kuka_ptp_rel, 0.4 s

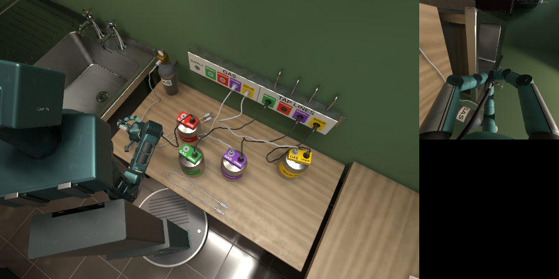R joints 34 -12 121 39 -109 -48, 401 27 274, 73 62 -30, 45 -10 89, 12, tips 0 -12 150, 15 9 151, -11 7 150. Torso joints 822. Base. Camera -214 -284 1293, 40 -6 -91, -19 -98 -2

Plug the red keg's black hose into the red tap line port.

PTP_REL {A1 10.14, A2 2.28, A3 10.88, A4 8.44, A5 -0.14, A6 -11.77}
GRIP(45.4)
